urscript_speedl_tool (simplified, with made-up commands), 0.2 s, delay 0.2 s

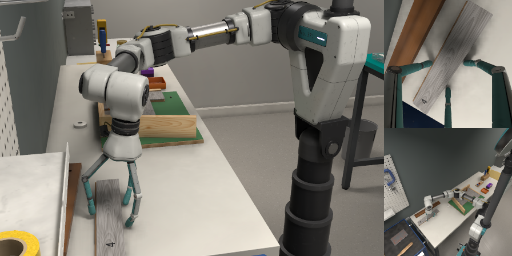R -172 598 895, -15 99 -3, 97 15 19, 90, tips 0 -51 199, 44 25 199, -44 26 199. Base. Camera 614, 0 40 92, 100 -1 0

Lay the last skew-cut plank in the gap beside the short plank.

speedl(in_tool([0.000, 0.000, 0.000, 0.00, 0.00, 0.00]), a=5)
rq_move(151)
set_thumb([0.000, 0.047, 0.000])
set_index([-0.040, -0.025, -0.001])
set_middle([0.041, -0.022, -0.001])
set_base([0.000, 0.000, 0.00])
